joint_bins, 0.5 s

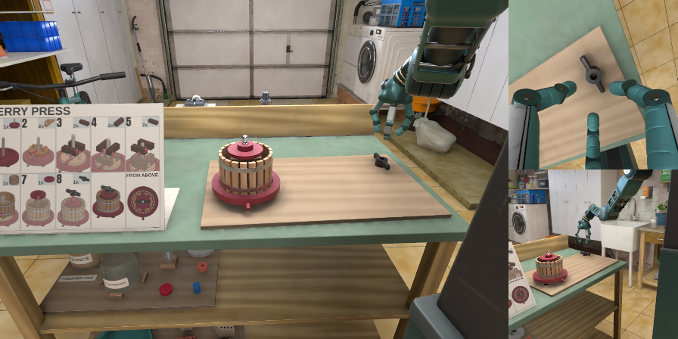R joints 38 46 52 35 -78 118, 565 -303 129, 0 0 -100, -92 -38 0, 52, tips 0 -35 153, 29 17 152, -30 17 152. Torso joints 737. Base. Camera -198 272 458, 86 -17 -47, -20 -98 0

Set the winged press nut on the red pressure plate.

128 128 132 128 125 130 90 128 128 128 128 128 128 128 128 128 89 128 128 128
